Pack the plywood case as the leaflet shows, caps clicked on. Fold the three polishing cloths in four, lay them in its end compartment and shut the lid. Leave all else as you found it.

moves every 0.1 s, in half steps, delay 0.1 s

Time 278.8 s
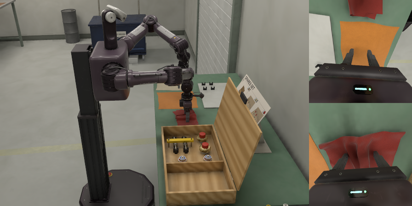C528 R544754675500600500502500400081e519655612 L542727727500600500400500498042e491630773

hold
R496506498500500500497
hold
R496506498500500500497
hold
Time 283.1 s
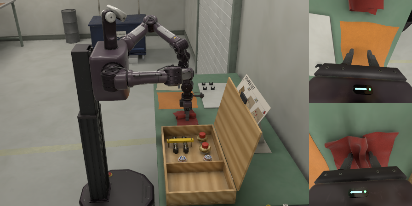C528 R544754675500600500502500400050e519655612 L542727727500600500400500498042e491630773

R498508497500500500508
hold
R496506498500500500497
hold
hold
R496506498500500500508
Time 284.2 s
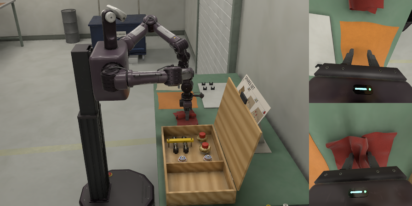C528 R544754675500600500502500400043e519655612 L542727727500600500400500497042e491630773

R496508498500500500497
hold
R496506498500500500497
hold
R496506498500500500497
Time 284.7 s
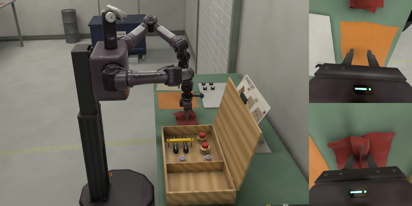C528 R544754675500600500502500400036e519655612 L542727727500600500400500498042e491630773

hold
R498506497500498500497
hold
R498504497500500500497
hold
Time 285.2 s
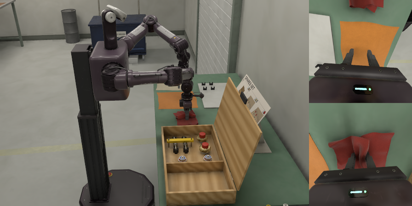C528 R544754675500600500503500400030e519655612 L542727727500600500400500498042e491630773

R498506497501500502497
hold
R496506498500500500497
hold
hold
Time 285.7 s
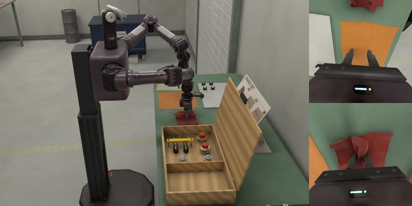C528 R544754675500600500502500400023e519655611 L542727727500600500400500498042e491630773

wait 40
R497506499500500500497
R497506499500500500508
hold
R498504497
hold
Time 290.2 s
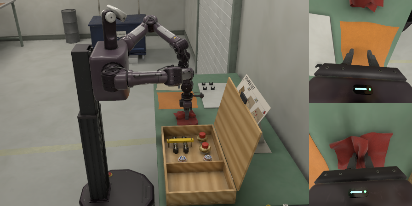C528 R544754675500600500502500400021e519655612 L542727727500600500400500498042e491630773

R498504497500500500508
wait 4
R496506498500500500508
hold
R496504498500500500508
hold
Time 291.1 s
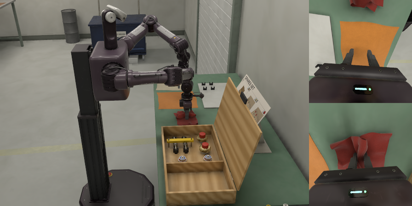C528 R544754675500600500502500400018e519655612 L542727727500600500400500498042e491630773

R498504497500500500508
hold
R498504497500500500508
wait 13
R498500497
R498496497
R499488498500500500508
R497478499
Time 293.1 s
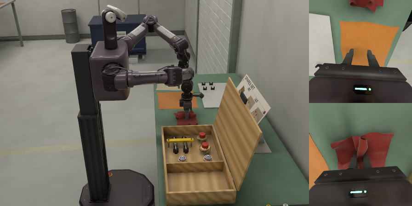C528 R544753675500600500502500400015e519655611 L543727727499600500400499498042e491630773

R497470499500500500508
R496468498500500500508
R498470497
R499472498500500500508
R497476499
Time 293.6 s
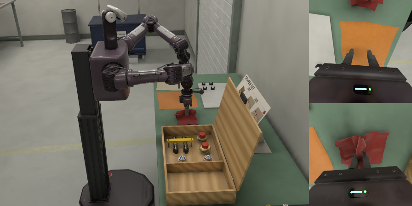C528 R544746675500600500502500400012e518652610 L543727727500600500400500498042e491630773

R496480498500498500508
R498484497
R499488498500500500497
hold
hold
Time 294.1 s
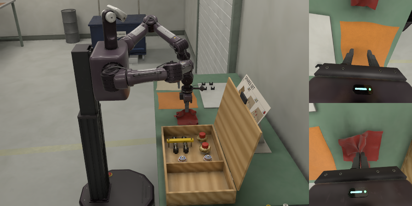C528 R544741675500600500503500400004e518649609 L543727727500600500400500497042e491630773

hold
hold
R496502498
R497506499
R498510501
R497514502
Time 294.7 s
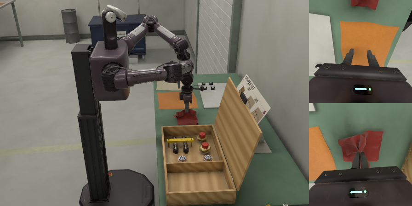C528 R544742675500600500503500400004e518650610 L543727727500600500400500498042e491630773

R497514502
R497512502
R498510501
R497506499
R499502498
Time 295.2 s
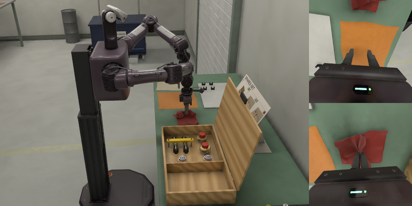C528 R544746676500600500503500400004e518652611 L543727727500600500400500498042e491630773

R499500498
hold
hold
R498498497502500499540
R498498497502500499540
R499498498500500500540
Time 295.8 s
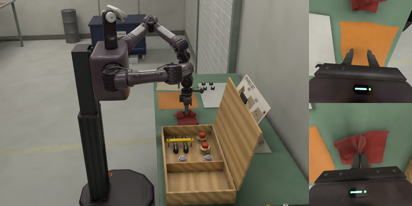C528 R544746676500600500503500400004e518652611 L543727727500600500400500498042e491630773

R497500499500500500540
R497500499500500500533e500498507
Re500496507
hold
hold
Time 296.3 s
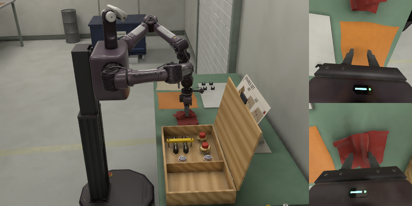C528 R544746676500600500503500400045e518652611 L543727727500600500400500498042e491630773

hold
hold
R498486497500498500535
R498474497500496500500
R497462495500490500500
R496456490500484500500
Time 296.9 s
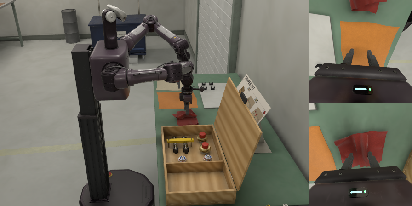C528 R544743676500600500505500400045e518650611 L543727727499600500400499498042e491630773

R499462487500480500500
R497474481500474500500
R496484479500470500500
R497490481500470500500e496484490
R498494482500470500500e496486490
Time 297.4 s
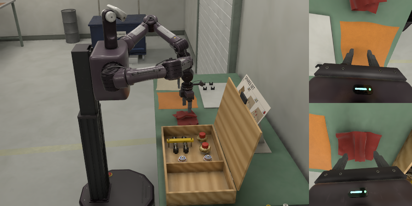C528 R544735672500600500529500404080e518644607 L543727727499600500400499498042e491630773

R498496485500470500500e497490492
R498498485500470500500e497492492
R497498483500472500500e497492492
R497498483500472500500
R498496485500470500500
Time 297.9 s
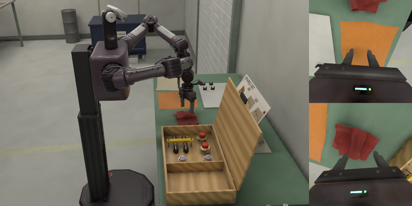C528 R544734668500600500555500416080e517641603 L543727727499600500400499498042e491630774

R496498486500470500500
R496498486500470500500
R498498485500470500500
R498496485502470499500
R498496485502470499500
